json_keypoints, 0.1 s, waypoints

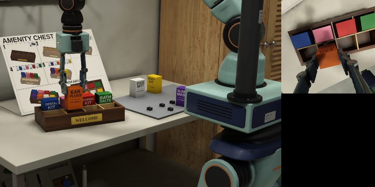R 513 254 993, 1 -1 -100, -26 -97 0, 50. Base. Camera -745 1118 1389, 71 -66 -26, -68 -74 2
{"arm": {"points": [511.2, 254.7, 1112.9, 521.5, 287.6, 992.7, 503.6, 220.0, 993.0]}, "base": [0.0, 0.0, 0.000]}

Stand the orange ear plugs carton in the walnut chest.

{"arm": {"points": [511.1, 254.0, 1097.3, 520.5, 286.4, 977.6, 503.9, 223.0, 977.1]}, "base": [-0.3, 0.3, 0.000]}
